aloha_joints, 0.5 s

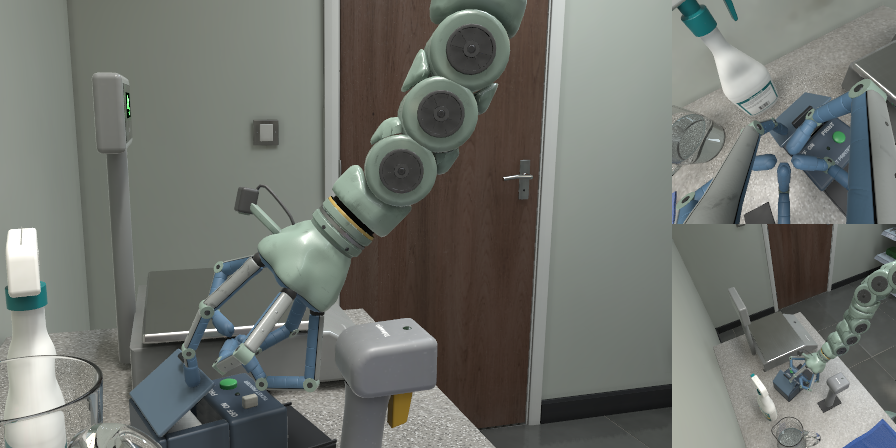R joints -27 24 27 24 -54 -10 156, 629 156 114, 58 37 -72, -40 -64 -65, 9, tips 0 0 192, 15 -5 133, 9 13 133, -9 13 133, -15 -5 133. Torso joints 438. Camera 192 619 384, 50 -85 -18, -86 -51 0
[-0.476, 0.423, 0.465, 0.413, -0.939, -0.169, 2.722, 0.05, 0.000, 0.000, 0.192, 0.015, -0.005, 0.133, 0.009, 0.013, 0.133, -0.009, 0.013, 0.133, -0.015, -0.005, 0.133, 0.438]

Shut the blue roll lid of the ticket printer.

[-0.445, 0.453, 0.422, 0.404, -0.933, -0.183, 2.835, 0.05, 0.000, 0.000, 0.192, 0.015, -0.004, 0.133, 0.009, 0.013, 0.133, -0.009, 0.013, 0.133, -0.015, -0.004, 0.133, 0.438]
